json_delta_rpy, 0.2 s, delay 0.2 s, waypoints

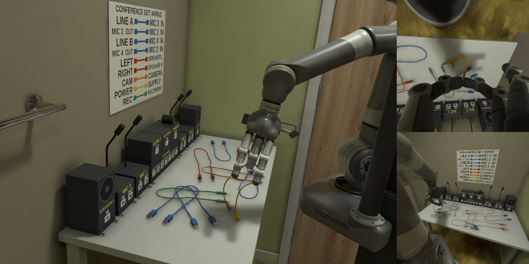R 223 351 181, 6 21 -98, -60 79 13, 0, tips 0 -11 157, 30 95 176, 0 6 159, -30 95 176. Camera -395 1060 574, 74 -60 -30, -61 -79 7

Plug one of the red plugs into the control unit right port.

{"arm": {"position": {"x": -32.8, "y": 41.1, "z": -52.8}, "rotation": {"roll": 0.0, "pitch": 0.3, "yaw": -0.5}, "thumb": {"thumb_x": 0.0, "thumb_y": 12.2, "thumb_z": -7.3}, "index": {"index_x": 0.0, "index_y": -1.0, "index_z": 0.0}, "middle": {"middle_x": 0.0, "middle_y": -21.8, "middle_z": -14.9}, "ring": {"ring_x": 0.0, "ring_y": -0.5, "ring_z": -0.4}}}
